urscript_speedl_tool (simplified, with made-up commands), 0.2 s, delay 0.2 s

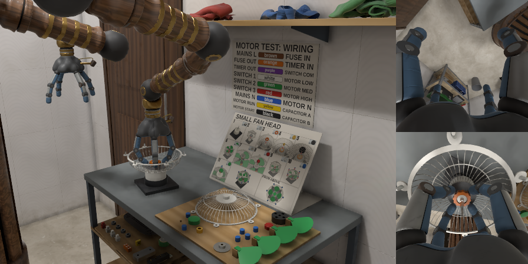R -177 522 1373, 0 100 0, 15 0 -99, 53, tips 0 -36 179, 36 0 179, 0 36 178, -36 0 179. L -574 310 1640, 0 100 0, 77 0 -64, 195, tips 0 110 179, 110 0 179, 0 -110 179, -110 0 179. Base. Camera 634, 0 28 96, 100 1 0

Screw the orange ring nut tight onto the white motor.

right: speedl(in_tool([0.000, 0.000, 0.000, -0.01, 0.00, 0.16]), a=5)
right: rq_move(198)
right: set_thumb([0.000, 0.025, 0.000])
right: set_index([-0.022, 0.000, 0.001])
right: set_middle([0.000, -0.017, 0.000])
right: set_ring([0.024, 0.001, 0.000])
left: speedl(in_tool([0.000, 0.000, 0.000, 0.00, 0.00, 0.00]), a=5)
left: rq_move(0)
left: set_thumb([0.000, 0.000, 0.000])
left: set_index([0.000, 0.000, 0.000])
left: set_middle([0.000, 0.000, 0.000])
left: set_ring([0.000, 0.000, 0.000])
set_base([0.000, 0.000, 0.00])
